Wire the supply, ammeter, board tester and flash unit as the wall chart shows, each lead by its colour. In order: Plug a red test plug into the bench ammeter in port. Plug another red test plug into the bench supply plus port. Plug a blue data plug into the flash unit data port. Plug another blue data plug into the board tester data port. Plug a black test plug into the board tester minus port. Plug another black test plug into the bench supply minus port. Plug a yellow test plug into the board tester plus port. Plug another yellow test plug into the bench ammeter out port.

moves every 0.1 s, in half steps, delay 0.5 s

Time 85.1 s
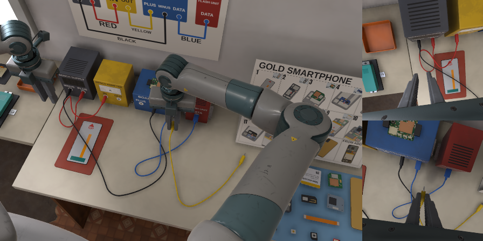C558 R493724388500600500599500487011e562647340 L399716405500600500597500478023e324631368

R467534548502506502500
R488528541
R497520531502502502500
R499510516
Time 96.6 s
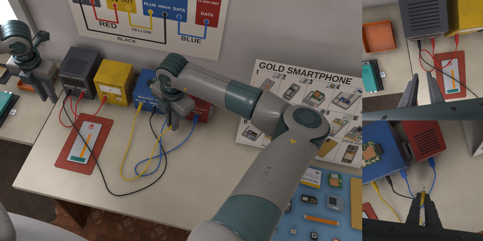C558 R490724389500600500578500437011e560649342 L399716405500600500597500478023e324631368

R390532540502470502500
R415532543502472502500
R449534548502476502500
R477530546502482502500
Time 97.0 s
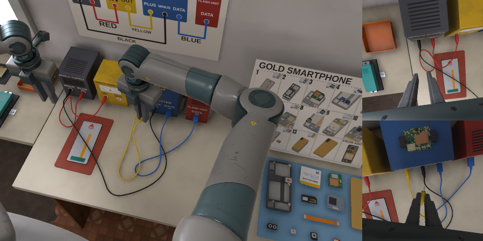C558 R469726396500600499588499452011e537651352 L398716405500600500597500478023e324631368

R494524538502486502500
R499516525
R503506512502496500500
hold
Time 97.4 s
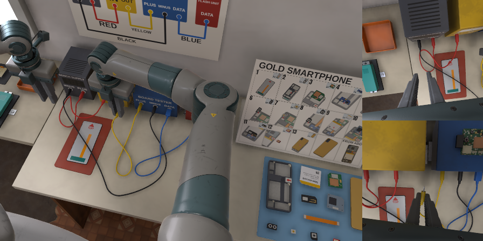C558 R449732404500600499595500470011e517653356 L398716405500600500597500478023e324631368

hold
R502498498
hold
hold
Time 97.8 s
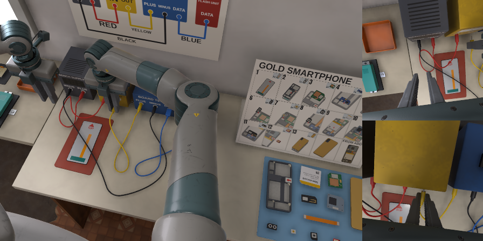C558 R447737411500600500597500477011e512655357 L399716405500600500597500478023e324631368

hold
R503498495
hold
hold
R502498498
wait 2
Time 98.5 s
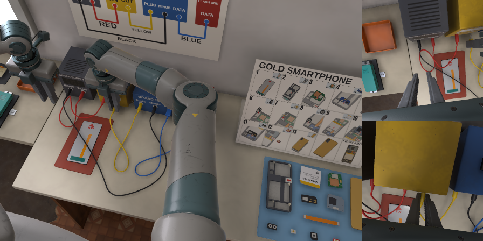C558 R447737411500600500598500478011e512655357 L398716405500600500597500478023e324631368

R502498502
R503498503
R504498507
R504498511
R505496513
R505496513
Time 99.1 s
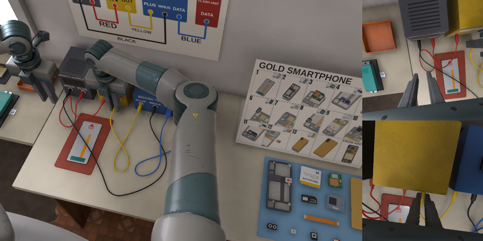C558 R448737411500600500598500478011e512655357 L398716405500600500597500478023e324631368

R505496513
R504498511
R504498509
hold
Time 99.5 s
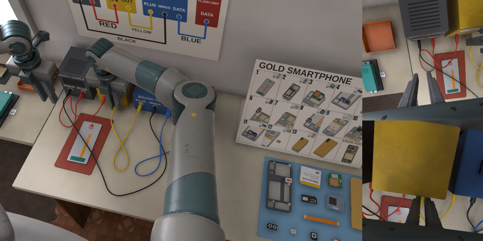C558 R448737413500600500597500478011e511655357 L398716405500600500597500478023e324631368

hold
hold
R504498509
R505498515
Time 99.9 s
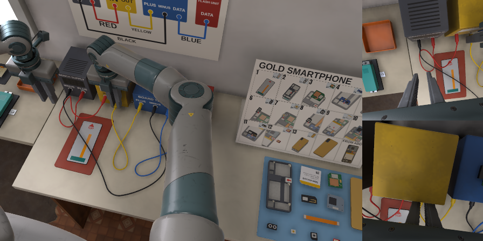C558 R449737415500600499597500478011e509654357 L398716405500600500597500478023e324631368

R507498521
R507500525
hold
hold
hold
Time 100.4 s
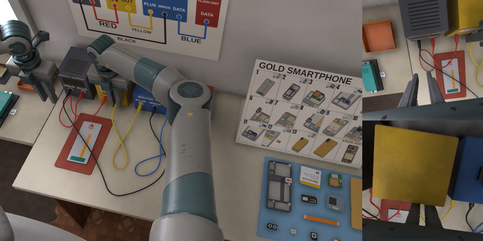C558 R449737416500600498598500478011e508654357 L398716405500600501597500478023e324631368

R504498507
R502498502
R501498496
R500498492
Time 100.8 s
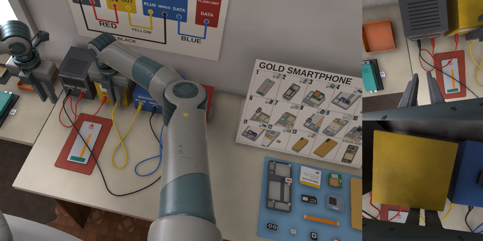C558 R449737417500600498597500478011e506654357 L398716405500600501597500478023e324631368

R500498490
hold
hold
hold
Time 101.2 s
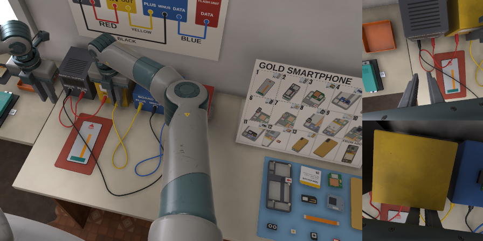C558 R449737417500600499597500478011e508654357 L399716405500600500597500478023e324631368

R500498492498500500512
hold
R501496496
hold
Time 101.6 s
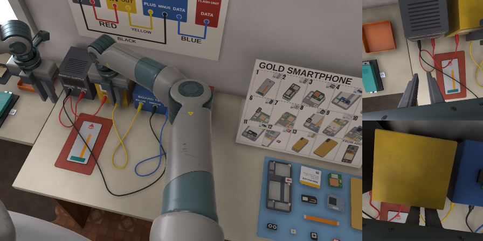C558 R449737417500600501597500478011e509654357 L399716406500600500597500478023e324631368

R502498500
R502498502
R502492500
R502484498
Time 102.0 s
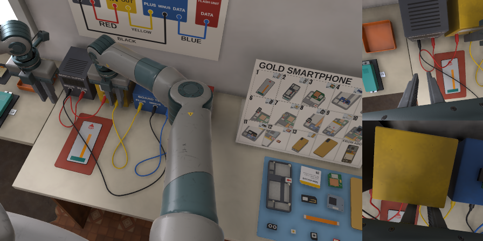C558 R449737416500600500598500478023e509654357 L398716405500600500597500478023e324631368

R499468484500500500540
R495452466500500500540
R490438445500500500524
R486428427
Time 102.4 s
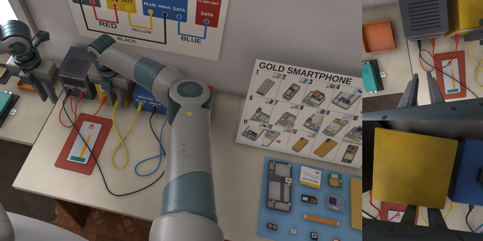C558 R449737417500600500597500478023e509654357 L398716405500600500597500478023e324631368

R484422416
R483418412
R485426421
R488440437
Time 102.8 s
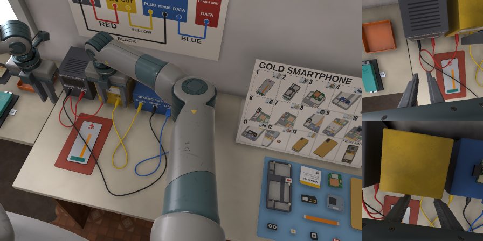C558 R448729412500600500597500478064e513650358 L398716405500600500597500478023e324631368

R493462459
R497480478
hold
hold
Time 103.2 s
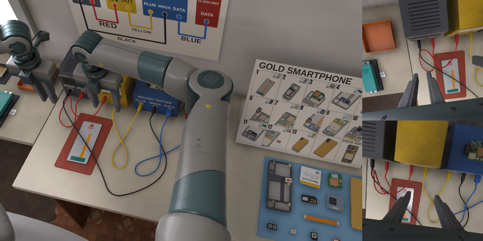C558 R444715397500600501597500478064e520643358 L398716405500600500597500478023e324631368

R501498496500500500500
hold
hold
hold
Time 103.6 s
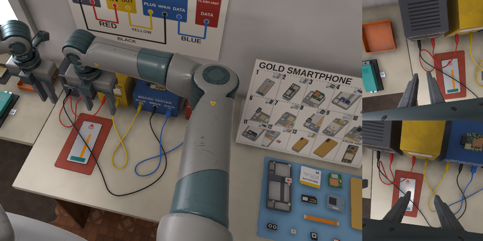C558 R443711392500600500597500478064e521641358 L398716405500600500597500478023e324631368

hold
hold
hold
hold
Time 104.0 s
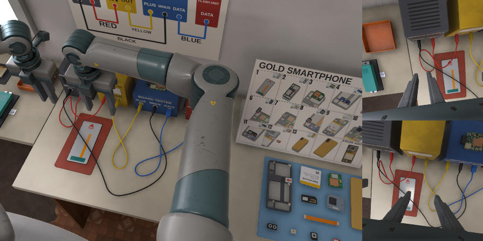C558 R443711392500600500597500478064e521641358 L399716405500600500597500478023e324631368

hold
hold
hold
hold
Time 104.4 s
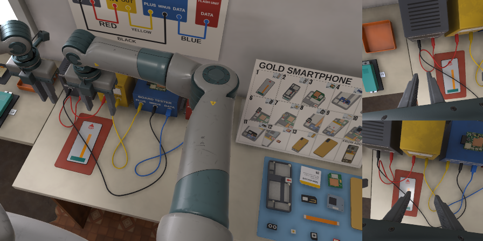C558 R443711392500600500597500478064e521641358 L398716405500600500597500478023e324631368

hold
hold
hold
hold
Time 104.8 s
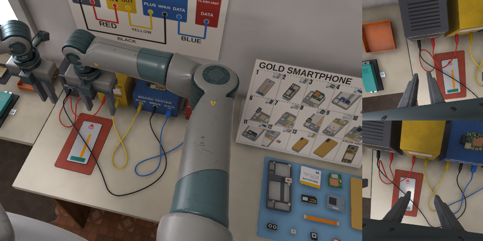C558 R443711392500600500597500478064e521641358 L398716405500600500597500478023e324631368

done
